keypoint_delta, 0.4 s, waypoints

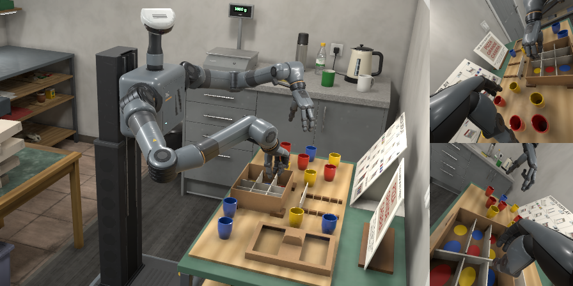R 250 767 1634, 2 100 2, 66 -3 75, 24, tips 17 27 124, 25 67 125, 6 67 125, -13 40 67. L 374 666 1904, -1 100 0, -44 -1 90, 96, tips 17 13 122, 29 -106 123, 6 -107 125, -13 -40 67. Base. Camera 878, 2 37 93, 100 -5 0

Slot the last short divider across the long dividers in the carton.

R553497485482500511515501479t500500500i500500500m500500500r500500500 L500500500t500500500r500501500 B500500500
